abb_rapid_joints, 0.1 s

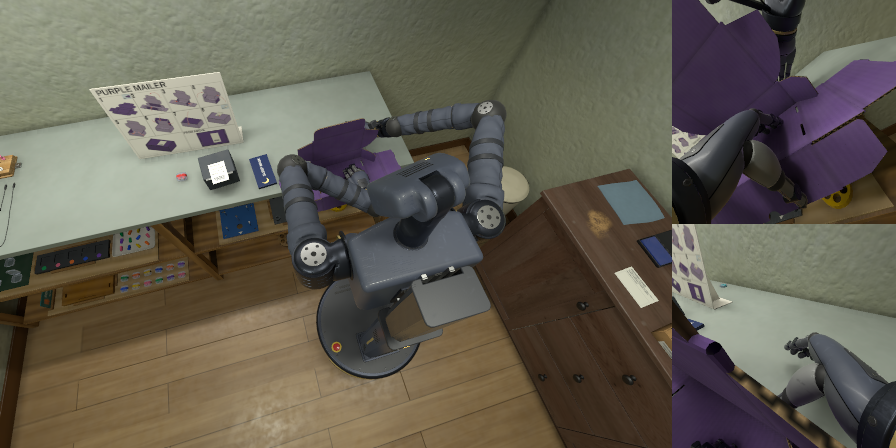R joints 105 30 -132 91 31 -3 123, 622 -35 849, -4 61 -79, 97 21 11, 96, tips 17 -7 125, 21 106 124, 4 106 125, -13 107 122, -28 104 102. L joints 84 2 -121 115 17 -107 128, 461 -34 785, 48 4 -88, -88 -7 -48, 96, tips 13 18 121, 22 -107 124, 6 -110 124, -13 -107 121, -28 -104 102. Torso joints 589. Base. Camera -176 254 1810, 42 -14 -90, -27 -96 2
T_ROB_R: MoveAbsJ [104.8,30.1,-132.2,90.9,30.8,-2.7,122.7], vmax, fine, tool0;
T_ROB_R: g_MoveTo 96.0;
T_ROB_R: Set_thumb [17.3,-7.4,124.6];
T_ROB_R: Set_index [21.0,105.9,124.1];
T_ROB_R: Set_middle [4.4,106.4,125.2];
T_ROB_R: Set_ring [-12.5,106.7,121.6];
T_ROB_R: Set_little [-28.2,104.4,102.2];
T_ROB_L: MoveAbsJ [83.6,1.7,-121.0,114.9,17.5,-106.7,128.2], vmax, fine, tool0;
T_ROB_L: g_MoveTo 96.0;
T_ROB_L: Set_thumb [12.7,18.1,120.6];
T_ROB_L: Set_index [21.9,-107.4,123.6];
T_ROB_L: Set_middle [5.8,-109.9,123.9];
T_ROB_L: Set_ring [-12.7,-106.9,121.4];
T_ROB_L: Set_little [-28.1,-104.4,102.2];
Set_torso [589.3];
Set_base [0.0,0.0,0.0];

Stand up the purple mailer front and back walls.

T_ROB_R: MoveAbsJ [104.0,30.5,-131.9,91.7,30.3,-3.2,122.3], vmax, fine, tool0;
T_ROB_R: Set_thumb [14.3,-36.4,109.6];
T_ROB_R: Set_index [20.9,106.1,124.5];
T_ROB_R: Set_middle [4.1,106.6,125.5];
T_ROB_R: Set_ring [-12.6,106.7,121.6];
T_ROB_R: Set_little [-28.2,104.3,102.2];
T_ROB_L: MoveAbsJ [83.2,2.5,-120.8,113.8,18.5,-104.4,127.9], vmax, fine, tool0;
T_ROB_L: g_MoveTo 94.5;
T_ROB_L: Set_thumb [18.7,6.0,125.6];
T_ROB_L: Set_index [21.8,-103.4,125.6];
T_ROB_L: Set_middle [2.8,-97.9,126.9];
T_ROB_L: Set_ring [-12.7,-106.7,121.3];
